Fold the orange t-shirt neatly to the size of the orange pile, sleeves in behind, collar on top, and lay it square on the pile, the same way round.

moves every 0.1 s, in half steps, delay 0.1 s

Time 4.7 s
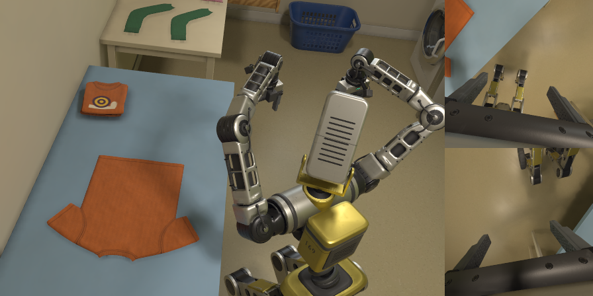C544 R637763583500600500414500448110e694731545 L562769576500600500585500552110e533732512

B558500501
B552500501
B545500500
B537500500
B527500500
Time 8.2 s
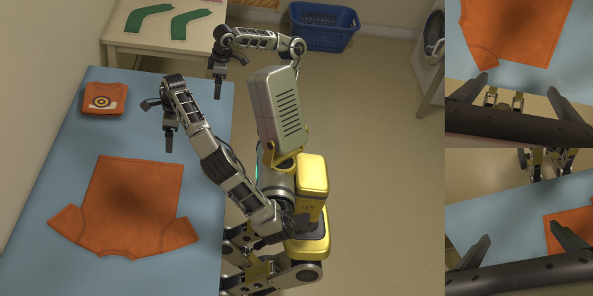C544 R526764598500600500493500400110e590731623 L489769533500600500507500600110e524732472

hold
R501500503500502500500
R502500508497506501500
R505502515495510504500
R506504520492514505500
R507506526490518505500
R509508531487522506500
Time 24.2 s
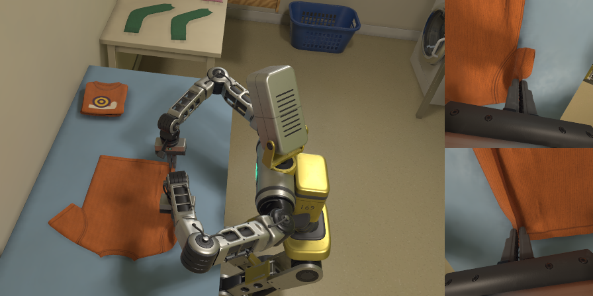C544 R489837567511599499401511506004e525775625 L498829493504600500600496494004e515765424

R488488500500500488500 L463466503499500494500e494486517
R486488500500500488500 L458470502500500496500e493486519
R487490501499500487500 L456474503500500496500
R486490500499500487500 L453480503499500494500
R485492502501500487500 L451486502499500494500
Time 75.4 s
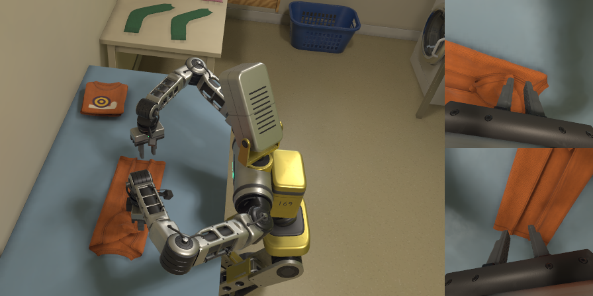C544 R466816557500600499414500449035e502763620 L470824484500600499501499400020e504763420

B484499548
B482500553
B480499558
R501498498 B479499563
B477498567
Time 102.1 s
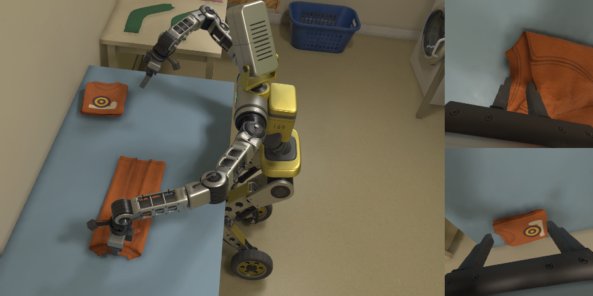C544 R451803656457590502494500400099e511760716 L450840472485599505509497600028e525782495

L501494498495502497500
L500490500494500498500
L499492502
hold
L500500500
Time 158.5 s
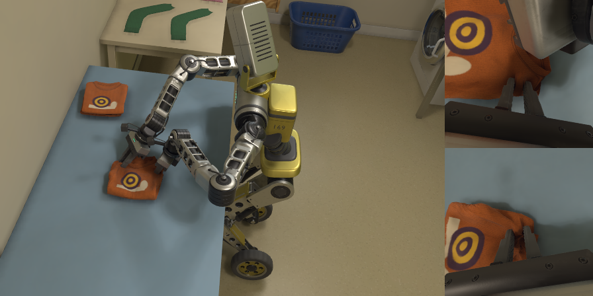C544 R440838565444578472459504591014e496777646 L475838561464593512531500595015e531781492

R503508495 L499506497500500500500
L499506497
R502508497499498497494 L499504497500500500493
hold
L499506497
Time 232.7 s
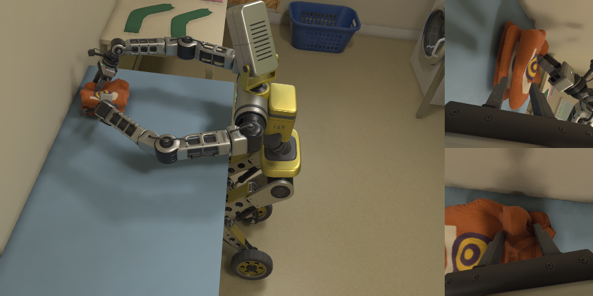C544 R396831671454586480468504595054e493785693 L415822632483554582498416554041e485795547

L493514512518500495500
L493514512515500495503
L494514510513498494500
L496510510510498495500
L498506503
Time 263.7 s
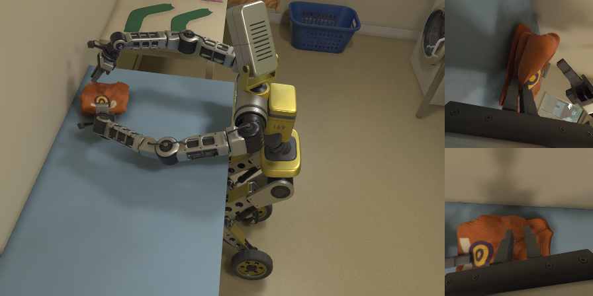C544 R395818667447584489479499598020e494777692 L412832636485541590493409540005e485805555

R484498488496508510490
R484498488496508510500
R484500488499510509500
R488510490
R491524492
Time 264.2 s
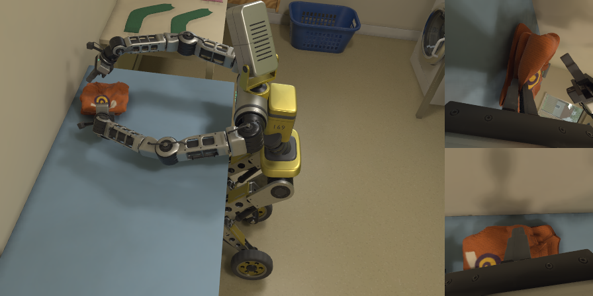C544 R391817664439579493488499599000e493777689 L412832636485541590493409540005e485805555

R494530494
R494530494
R496528495
R499526497
R501524498
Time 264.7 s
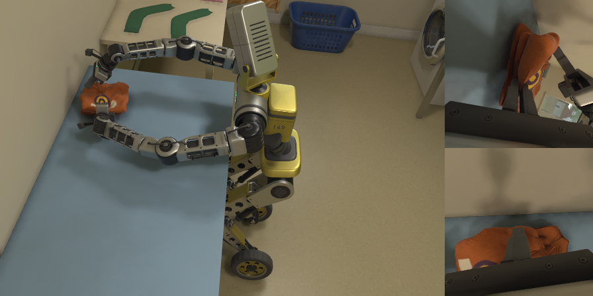C544 R389824662439579494488499599000e492781686 L412832636485541590493409540005e485805555

R500522500
R500514504
R498506511
R499504516
R498504518
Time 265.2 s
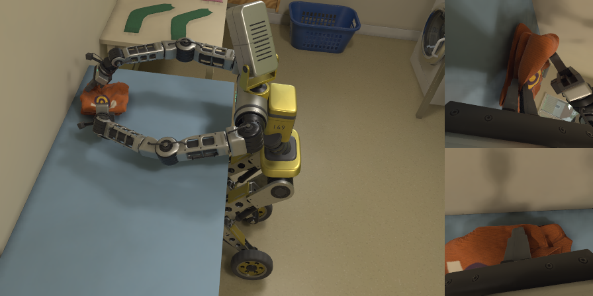C544 R389829663439579494488499599000e492783687 L412832636485541590493409540005e485805555

R498502518
R498502518
R498502518
R498502515
R499500509
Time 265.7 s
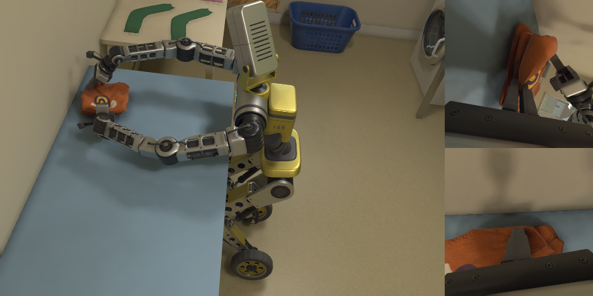C544 R389830667439579494488499599000e492784689 L412832636485541590493409540005e485805555

hold
hold
hold
hold
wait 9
L500498500500500500507
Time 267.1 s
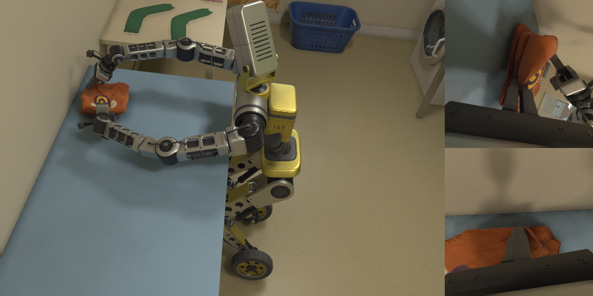C544 R388830668439579494488499599000e492784689 L412832636485541590493409540005e485805555

L499494502500500500515
L501492503
L500492504500500500510
L498492503
L500492504501500498510
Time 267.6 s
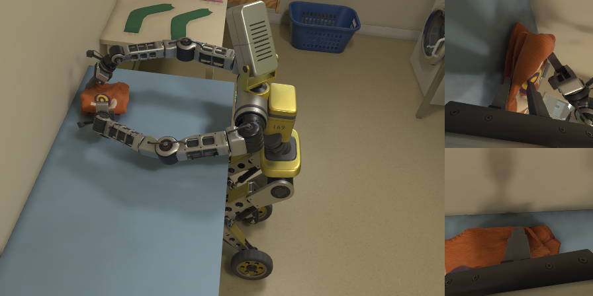C544 R389830668439579494488499599000e492784689 L412830636485541590493409540030e485805555

L500490504
L501490503500500500500
L502496494
L501500484
L501502477
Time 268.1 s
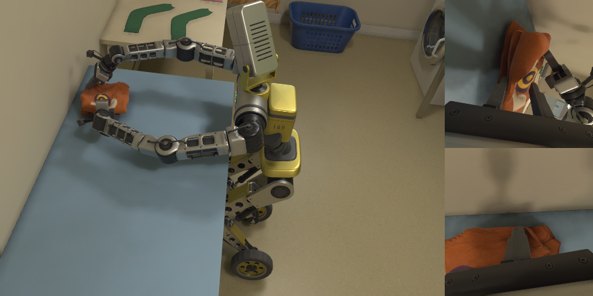C544 R389830668439579494488499599000e492784689 L412828636485541590493409540040e485804555

L502500475
L505498470
L508494469
L508490469
L507488474
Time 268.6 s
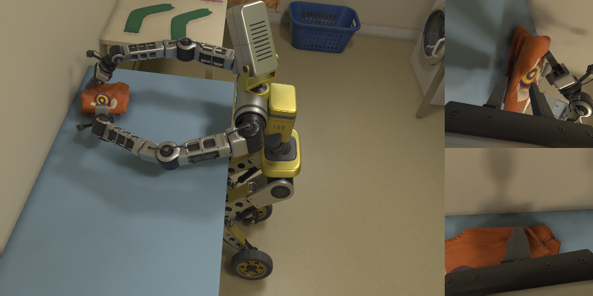C544 R388830668439579494488499599000e492784689 L413828628485541590493409540040e486805548

L505492484
hold
hold
hold
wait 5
L501494498496500502500
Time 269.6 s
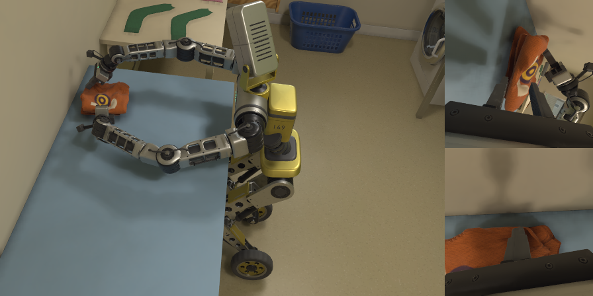C544 R388830668439579494488499599000e492784689 L414826626485541590493409540040e487805544

L505486496495500504497e501482484
L508480495492500505500
L508478498491500506497
L508476498490500508500
L510476499489500507500
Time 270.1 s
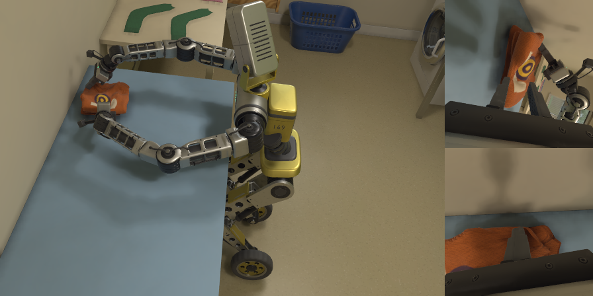C544 R388830668439579494488499599000e492784689 L415822625483545587497411546034e487800541

L510474499489500507500
L512474503487500509495
L513476506486500508500
L512476507485500509496
L512478510485500509500
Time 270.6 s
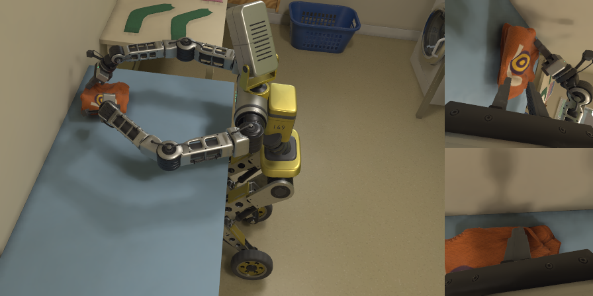C544 R389830668439579494488499599000e492784689 L418815626479554581503417556025e487793538

L513478513486500510497
L513480517484500511500
L512482519484500511496
L511484524484500511500
L512490526484500511497
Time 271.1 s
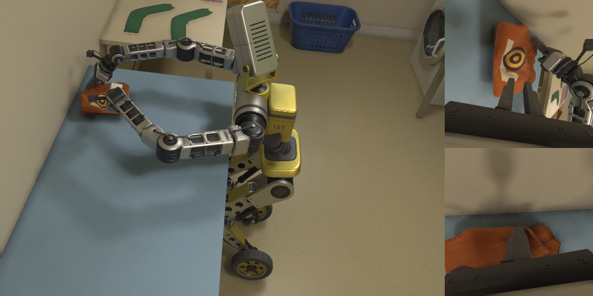C544 R389830669439579494488499599000e492784689 L422810630473563572511427568018e487785538

L511492531484500511500e498462522
L512494534485500509497
L512496534485500509500
L511500535485500509497
L509502539485500509500
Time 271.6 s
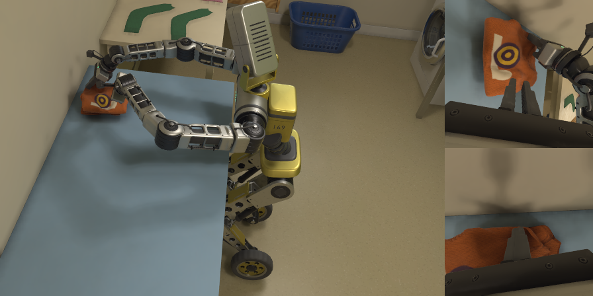C544 R388830668439579494488499599000e492784689 L425808639466571562517439578008e486776545

L508504540485500509500
L508506540486500510500
L509508539486500510500
L509508539487500509500
L507510538489500507492
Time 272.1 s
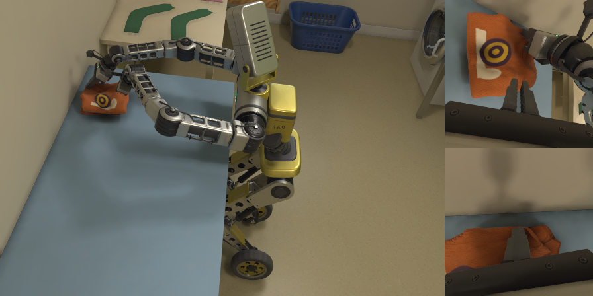C544 R388830668439579494488499599000e492784689 L427810649460575552522452585008e485771556

L505510536490500508500e503486544
L505510534491500506500
L505508529492500505500
L504508524493500503500
L502504515496500502500
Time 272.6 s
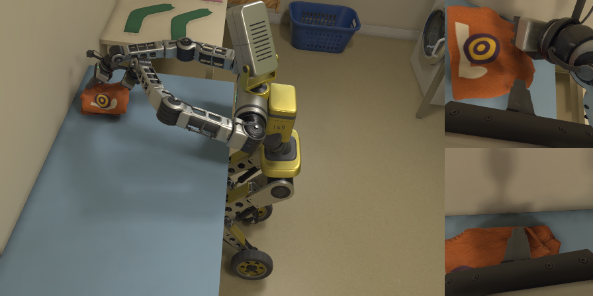C544 R388830668439579494488499599000e492784689 L429812658456577546525461589000e485769568

L501500506499500502500
hold
hold
hold
L497508508501498503500
L495516516503498507500
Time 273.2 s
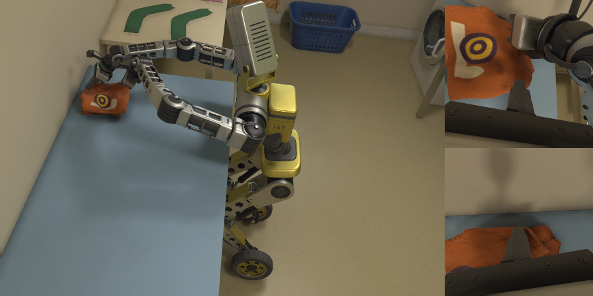C544 R388830668439579494488499599000e492784689 L429812660455577545525462589000e486768570

L494518520502500508500
L495518518502500508500
L496516521502498508500
L495516518504498509500
L495516518504500509500
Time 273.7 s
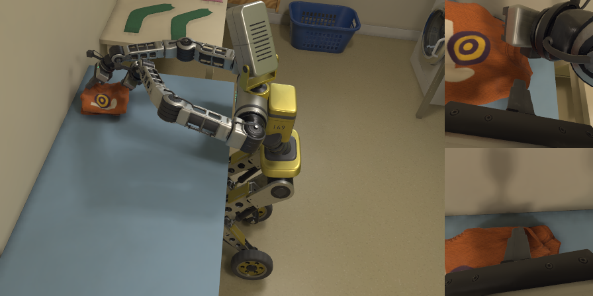C544 R388830668439579494488499599000e492784689 L427817664449573546526463589000e486771574

L495518518503500507500
L496524514
L496530507e500510512
L495532504
L495530504
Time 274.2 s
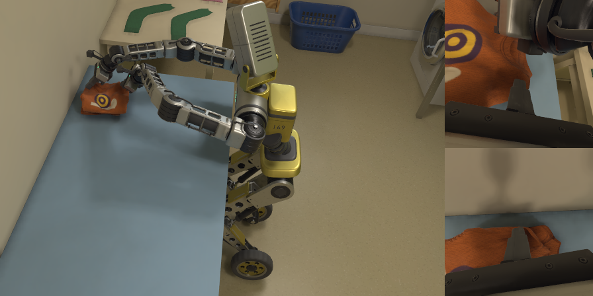C544 R388830668439579494488499599000e492784689 L426823668446570547528462588000e486774578

L498524503
L499516502
R500502500 L500514500
L502514501
R500502504 L500508504499500502500
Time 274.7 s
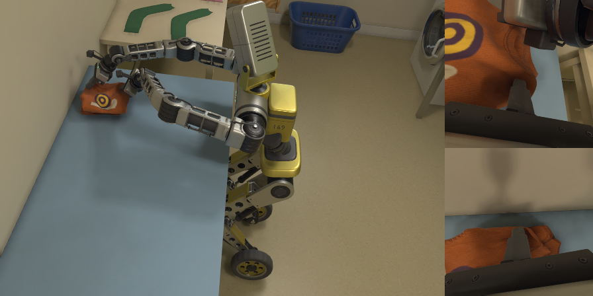C544 R388830669439579494488499599000e492784689 L426829669445569547528462588000e485777579

R498500506 L498504506
R499500509 L497502508
R497500508 L496500510
R498500511 L496500510
R499500509 L496500510
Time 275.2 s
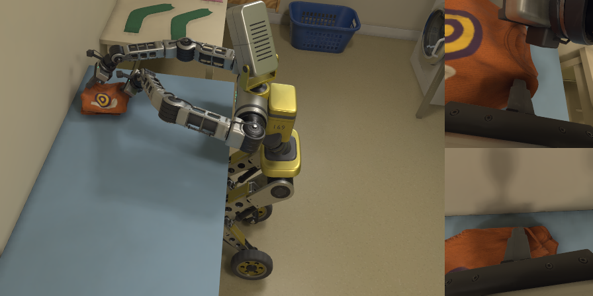C544 R388830670439579494488499599000e492785689 L425830671445569547528463588000e486778581

R499500509 L497500508
R497500508 L497500508
R497500508 L496500510
R497500508 L498500511
R498500511 L496500510
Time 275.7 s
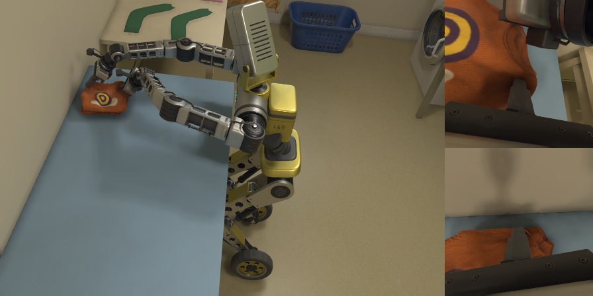C544 R388830672439579494488499599000e492785689 L424830673445569547528463588000e486779584

R499500509 L497502508
hold
hold
hold
hold
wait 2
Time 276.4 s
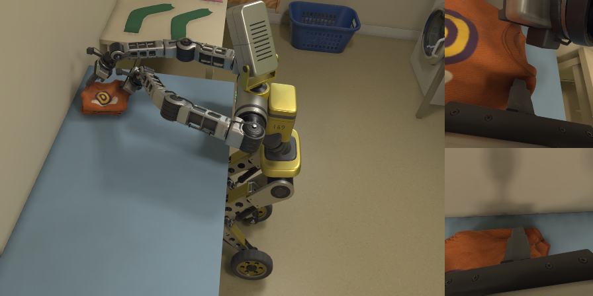C544 R388830674439579494488499599000e492785690 L424830674445569547528463588000e487780586

hold
hold
hold
hold
L499500502
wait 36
R502490501498500499500 L504490498
R504478500 L507478497501500498500
R506468499498498499500 L509470494499498497500
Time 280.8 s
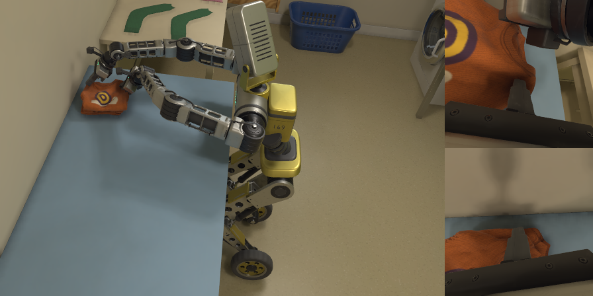C544 R388828674439579493488500599000e492785690 L424828674445569547528463588000e487780585

R508464498497498498500 L510468492
R509462496496498495500 L510464488499500497500e501470484
R511460493496498495500 L512462484500500496500
R514460490498498496500 L513462480
R515458488498498496500 L512464477498500496500
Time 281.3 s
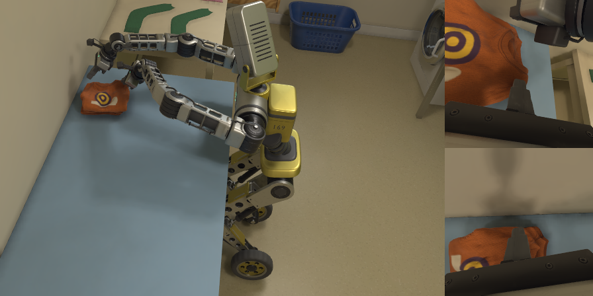C544 R390818673442581490486503599000e493780691 L427819671447571546526462589000e487773581

R518460483496498495500 L515468472498500496500
R518464478494496494500 L514470466499498497500
R519468477496496495500 L515474462500498496500
R519470474496498495500 L514478459499500494500
R521474471496498495500 L514484455498500496500e503478454
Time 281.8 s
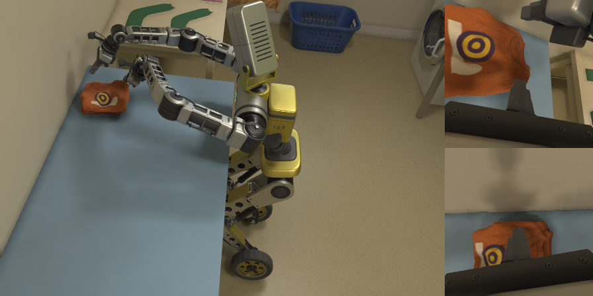C544 R395808667445583485484507598000e494774693 L431811662449573545524462589000e486767572

R523478467496498495500 L514486452498500496500e504478453
R523484467496498495500 L512492451
R520488468496498495500 L511494453499498497500
R519490467498498496500 L510500454500498496500
R519490467498498496500 L509500456
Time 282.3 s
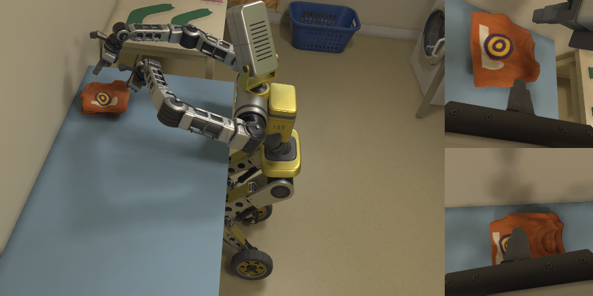C544 R401803659449584481483511598000e495770694 L435808649450575544522462590000e487762559

R515494472 L507502462499500497500
R512498477497498498500 L505502470
R507500488 L503502483498500499500
hold
hold
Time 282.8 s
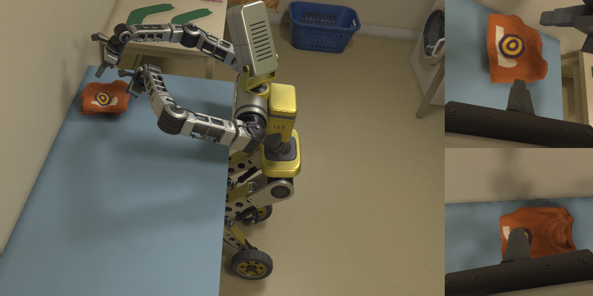C544 R404802653451585479482513597000e496769693 L436808641452576543522462590000e488763550

L500500500
R498502499 L500502500
R492514486503500499500 L494508501496498500500
R485526472504500500500 L487516501491496499500
R482532465504500500500 L485520502488496500500e498494529
R482532465506500502500 L485520502487496501500
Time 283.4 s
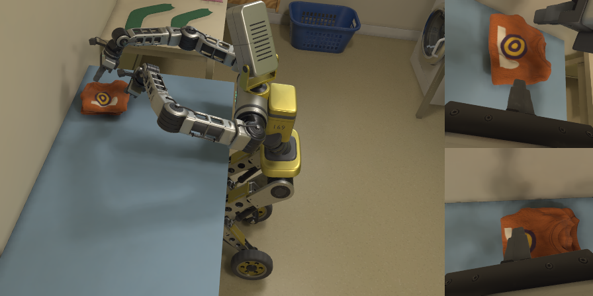C544 R402806649451585481482512598000e494770690 L434811642451578539520466592000e488763552

R482532465 L485518502487496501500
R482532465503500502500 L485520502488496500500
R481530467503500502500 L485520502488496500500
R483532468504500500500 L486520500488496500500
R487540475 L490532501493498500500
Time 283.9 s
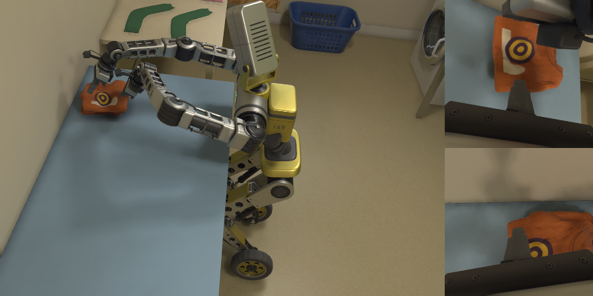C544 R397815640450585484482508598000e491775676 L430816642450582528517477596000e487763560

R492548486502500501500 L493544500
R493540496 L494538501
R493526500 L496524500
R494518501 L496516500
R496518500 L494518501
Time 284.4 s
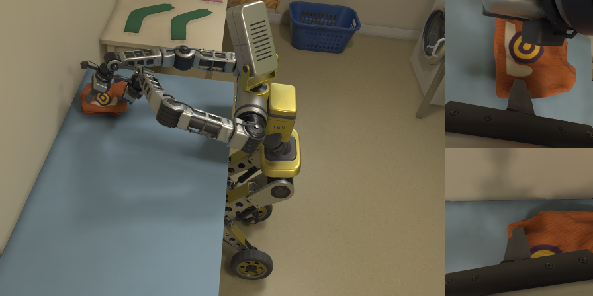C544 R395824637450585485482506598000e491781668 L429824642450582526516479596000e485767563

R494518501 L494520501
R494516501 L496518500
R496510500 L497510501
R498504499
L500500500
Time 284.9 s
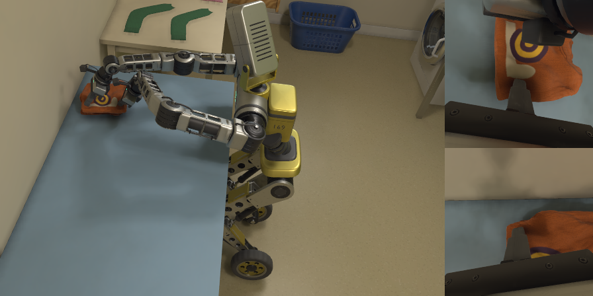C544 R394828637450585485481506598000e491784663 L427828643450582526516479596000e485770564

hold
hold
R500500500
R500506500 L500504500
R500510500 L500508500
R500512500 L500512500e501498503
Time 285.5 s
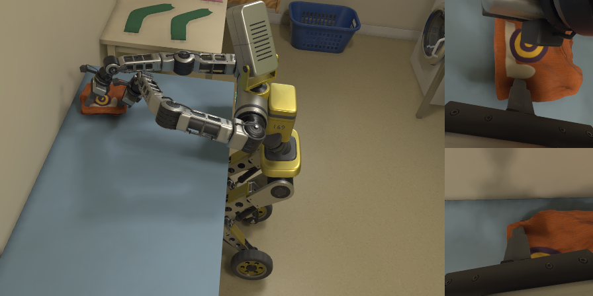C544 R394829637450585485481506598000e491784663 L427829643450582526516479596000e485770564

R499512502 L500512500
R499512502 L500510500
R500512500 L500512500
R501510498 L500510500
R500510500 L500508500
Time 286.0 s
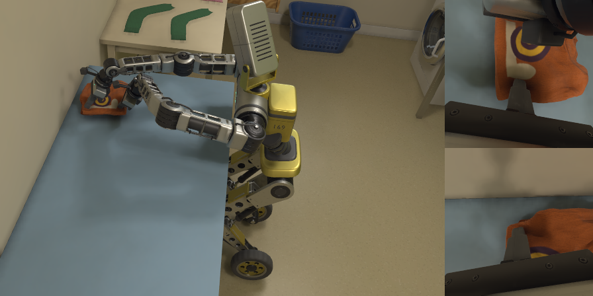C544 R394831637450585485481506598000e491785664 L427832642450582526516479596000e485770564

R500510500 L500508500
R500510500 L500508500
R499510502 L499508502
R500512500 L499508502
R500512500 L500510500
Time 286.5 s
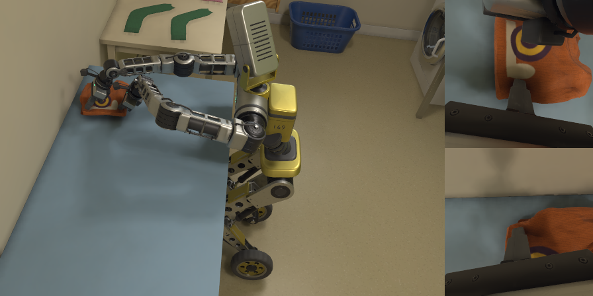C544 R394833637450585485481506598000e491786664 L427833643449582526516479596000e484771564

R501512503 L500510500
R500512500
hold
R500502500 L498502499
hold
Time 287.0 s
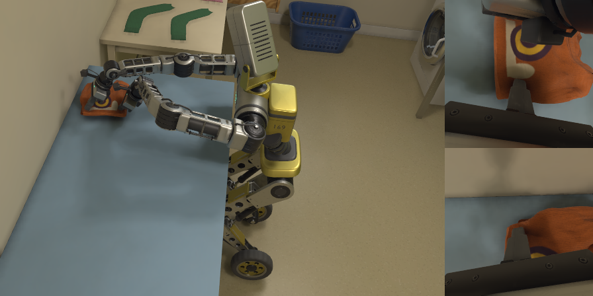C544 R394833637450585485481506598000e491787664 L427834643449582526516479596000e484772564

hold
hold
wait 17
R502498501 L499494502
R502490501 L499486502
R500486500 L500482500
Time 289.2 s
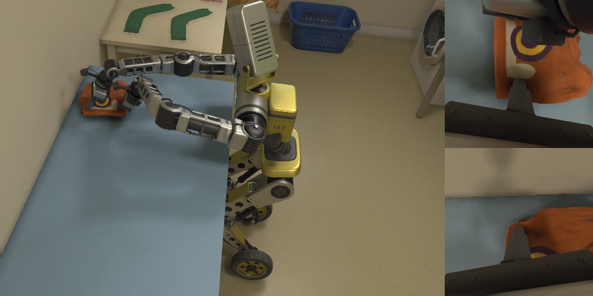C544 R394832637450585485481506598000e491786664 L427833643449582526516479596000e484772564

R500484500499500497500 L498480499
R500482500 L498480499
R500480500498500499500 L500478500
R502474501e500486512 L502474501
R503466502e498480525 L504468500
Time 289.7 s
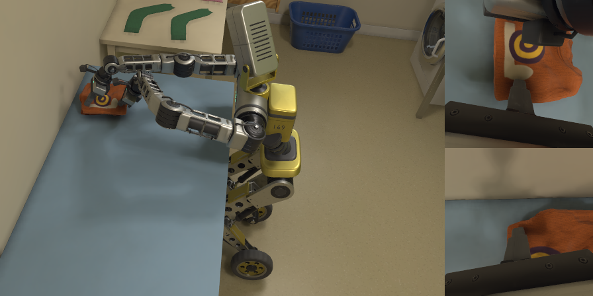C544 R394827637451586484481507598000e492784660 L427827643450582526516479596000e485770564

R505462503 L506466499
R507462504 L506466499
R513460513498500499500 L512466503503500499500
R522454526 L518464505503502499500
R529450533497500498500 L523462505506502499500
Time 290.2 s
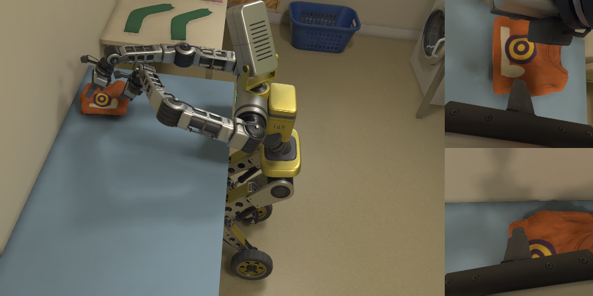C544 R396817640451586484482508598000e491778669 L430818643450582527516478596000e486765562

R529450533 L525462506506504499500e509476486
R527448531497500498500 L524462503506504499500
R529452530498500496500 L523464505506502499500
R518468521 L515478502
L504492500
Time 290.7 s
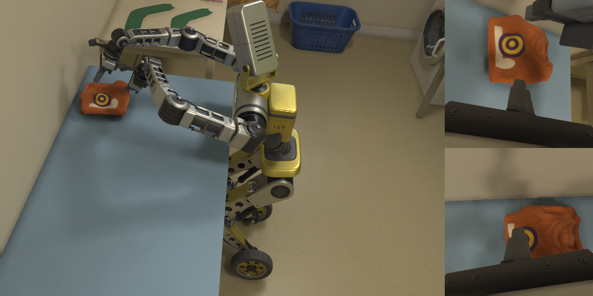C544 R404803648453586482482510598000e494770687 L436808644451581533519473594000e488760559

hold
hold
R502502504 L501502491504502498500
R502502508 L503504483508502495510
R500500514502500501500 L502504478511502493507
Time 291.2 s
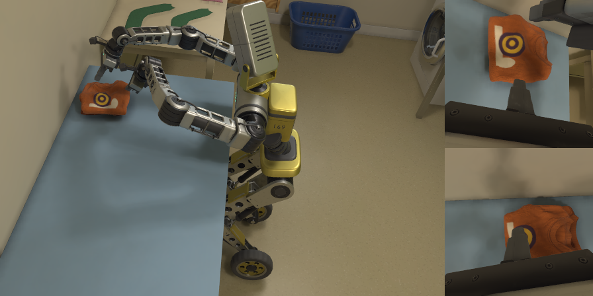C544 R404803649453586482482510598000e494769688 L436808643452581534519471594000e488760557

R502500515 L503504476514502492509
R502502515502500501500 L503508473515502491500
R501504517502502501500 L504508472516502489505
R501504517502502501500 L504510472517502487500
R503504518 L504512472517504487505
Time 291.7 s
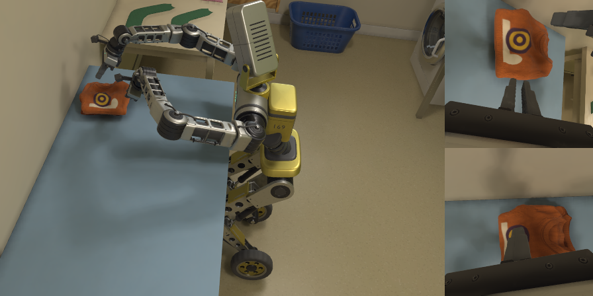C544 R405804653452586484482509598000e495769692 L437809636460579546517457589012e488765546

R502504520504500500500 L501514472519504486500
R500506519 L501516477520502487504
R499508516502502501500 L499520478520502487500
R498510518502502501500 L500520481521504485505
R498510515504502500500 L498522485521504485500e507536474
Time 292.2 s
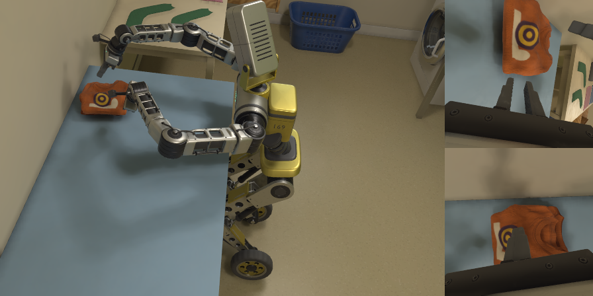C544 R405805658451586486483506598000e496769695 L438814629471574561513440579026e489774534

R497510512 L496524488521504485504
R498510511502500501500 L495526492520502487500
R497512512502500501500 L496528495520502487504
R496514510503502502500 L497528498520502487500
R496514510 L493528500520502487503
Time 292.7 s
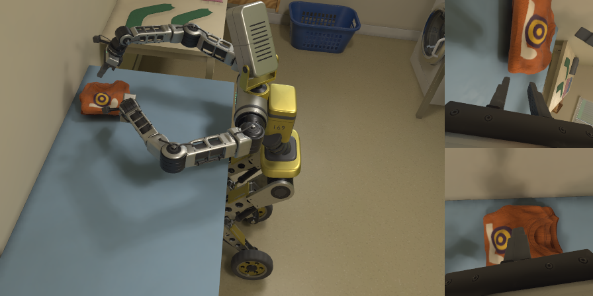C544 R404808662451586489484503599000e496771697 L437821627482563576506424565034e491786528

R496512507502500501500 L493528503519504488500
R496512507503500499500 L494528506516504489503
R496512502 L495526508515502491500
R496512502502502501500 L495524508513502491500
R496510502 L496522507511502493500
